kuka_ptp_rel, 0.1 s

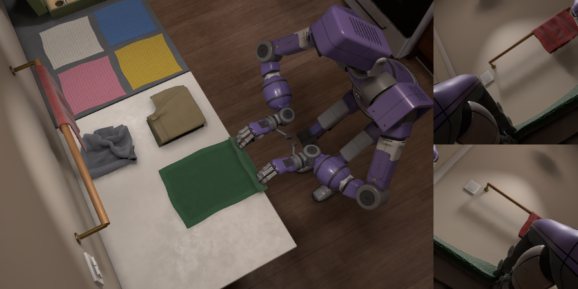R joints 67 38 -90 111 -59 -79 107, 520 -75 815, 84 4 -54, 55 0 84, 0, tips 16 38 126, 23 53 126, 4 50 127, -12 47 121. L joints 65 39 -88 111 -60 -78 106, 519 82 814, 84 -3 -54, -54 0 -84, 2, tips 15 -35 125, 21 -51 126, 4 -53 126, -12 -47 122. Torso joints 375. Base. Camera 960 571 2415, -20 -39 -90, -89 46 0

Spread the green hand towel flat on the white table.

R: PTP_REL {A1 0.45, A2 0.44, A3 0.76, A4 1.47, A5 3.02, A6 0.51, A7 -1.64}
L: PTP_REL {A1 0.49, A2 0.48, A3 0.87, A4 1.85, A5 3.64, A6 0.48, A7 -2.18}
L: GRIP(0.0)
